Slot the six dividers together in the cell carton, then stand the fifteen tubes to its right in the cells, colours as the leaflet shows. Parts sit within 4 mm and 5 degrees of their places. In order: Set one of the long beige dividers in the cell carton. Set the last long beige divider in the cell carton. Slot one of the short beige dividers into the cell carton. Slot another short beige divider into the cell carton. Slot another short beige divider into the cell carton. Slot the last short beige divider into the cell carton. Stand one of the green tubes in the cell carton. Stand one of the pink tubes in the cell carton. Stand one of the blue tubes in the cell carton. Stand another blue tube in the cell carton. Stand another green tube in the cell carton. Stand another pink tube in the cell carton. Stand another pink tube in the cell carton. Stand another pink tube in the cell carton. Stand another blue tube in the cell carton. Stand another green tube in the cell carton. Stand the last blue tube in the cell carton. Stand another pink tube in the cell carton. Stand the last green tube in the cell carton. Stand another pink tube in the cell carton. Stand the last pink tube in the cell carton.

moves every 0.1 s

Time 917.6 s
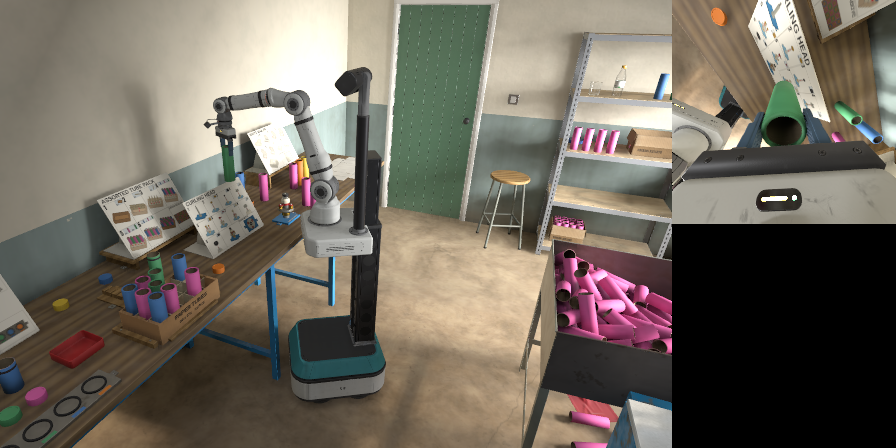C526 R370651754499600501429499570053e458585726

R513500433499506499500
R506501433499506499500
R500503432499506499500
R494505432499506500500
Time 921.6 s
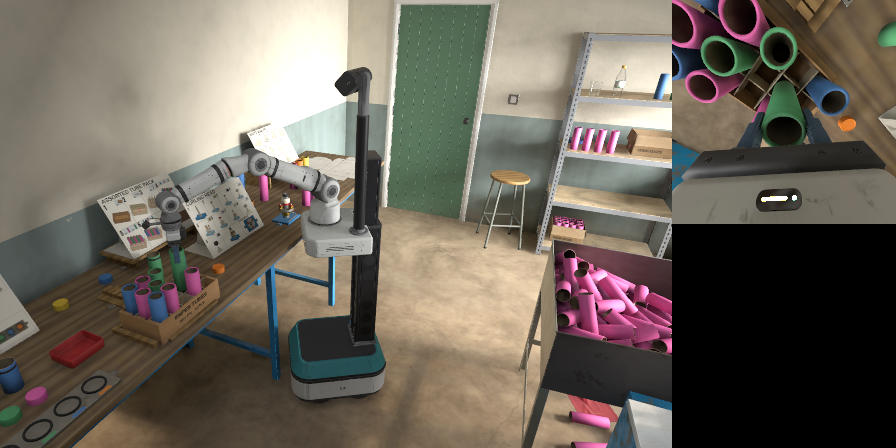C526 R351710604500600500463500593053e421632661

R501505500
hold
hold
hold
R500507500
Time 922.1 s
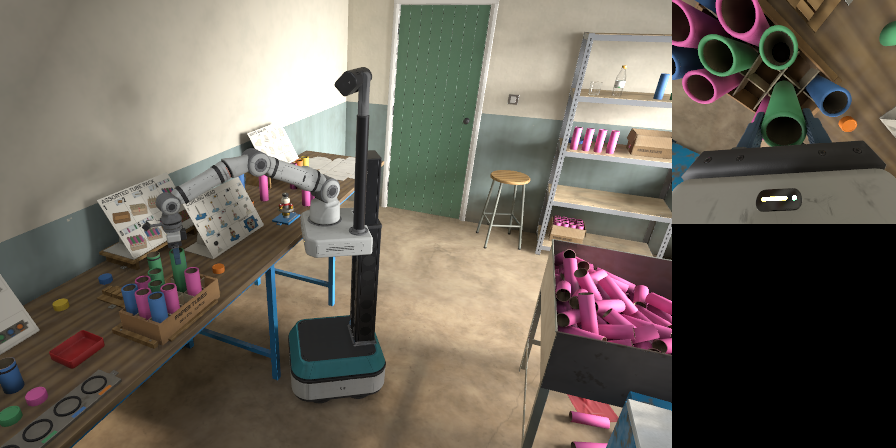C526 R351712604500600500463500593053e421632661

R500516500
R500529500
R500537500
R501533500
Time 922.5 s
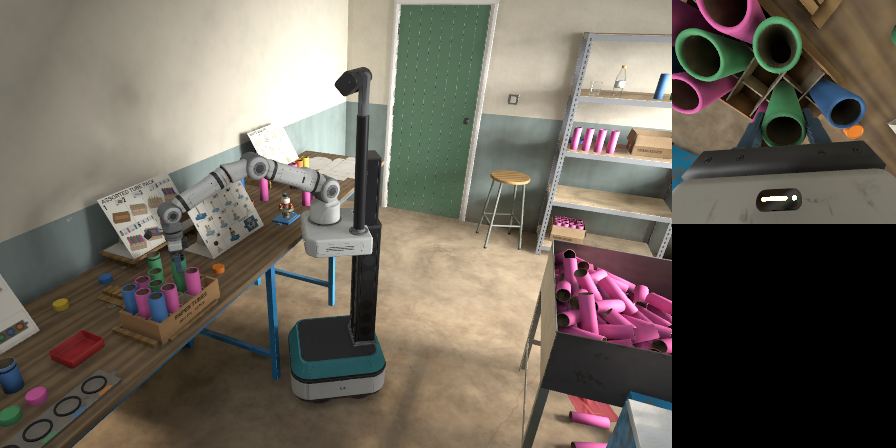C526 R351723604500600501463500593053e419636660

R500522500
R500511500
R501506501500500500513
hold
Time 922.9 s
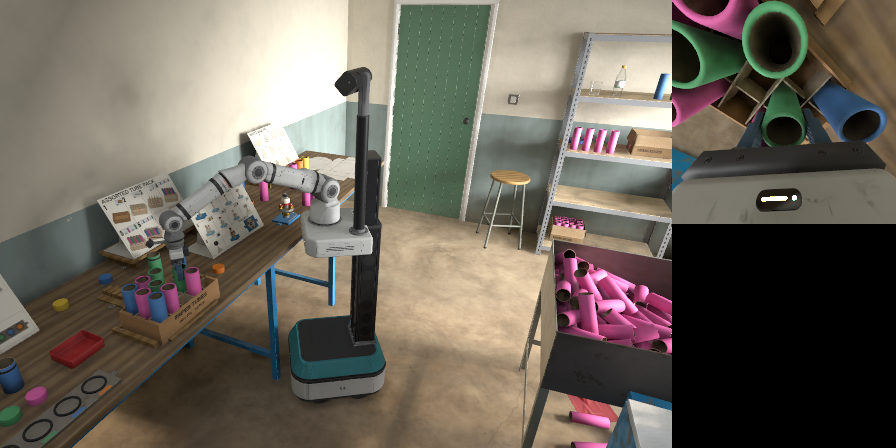C526 R351729604500600501463500593053e418639659

R500500500
hold
R500500500
hold
hold
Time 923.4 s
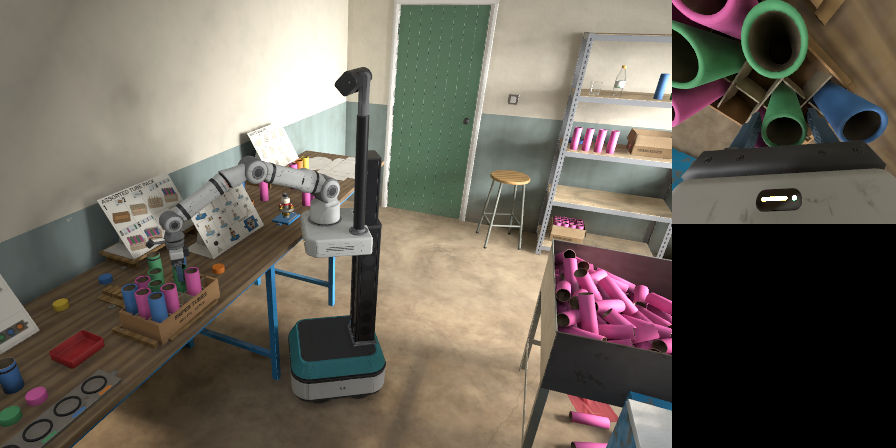C526 R351730604500600501463500593066e418639659

hold
R500498500
R500492500
R500483500
R500469502
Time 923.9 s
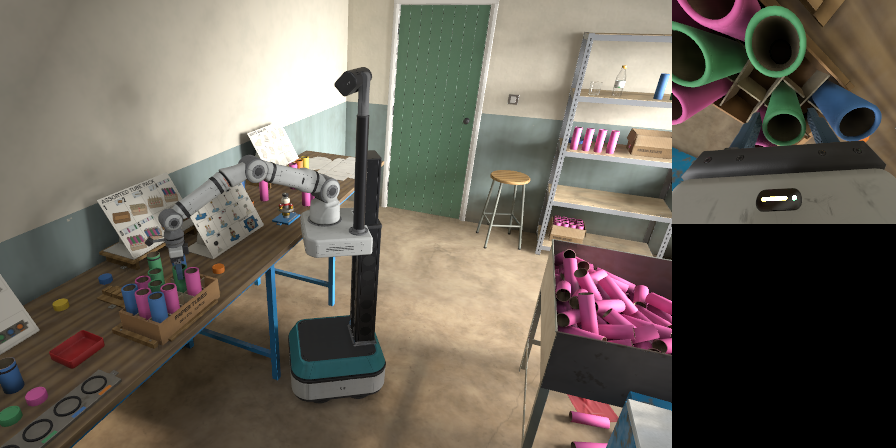C526 R351726604500600501463500593066e418637659

R498459505500500500510
R493461516
R487471529
R479479544500501500500
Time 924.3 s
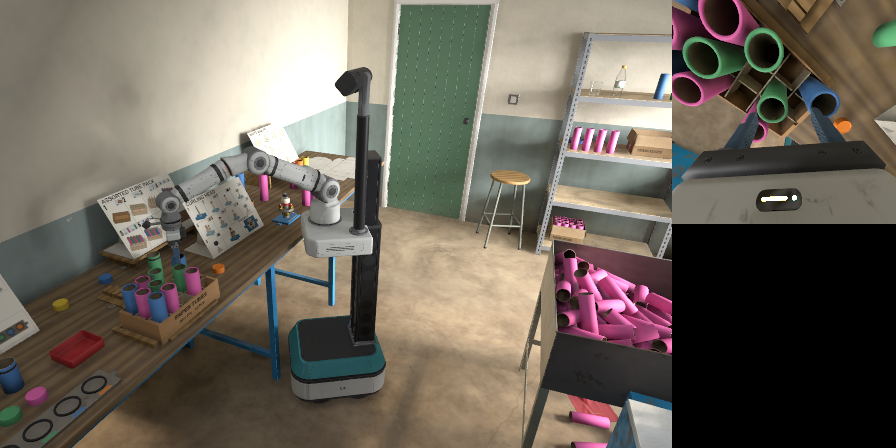C526 R349712608500600500463500593076e419630665

R475482555
R473484561500501500500
R472484562
R472484561500501500500
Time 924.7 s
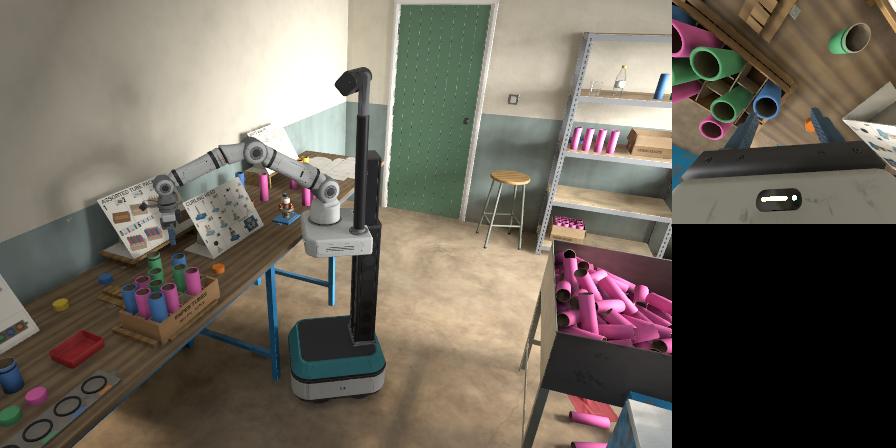C526 R336704635500600500464500593076e415624678

R472484561501502500500
R472484562
R472484562500501500500
R471484562500501500500
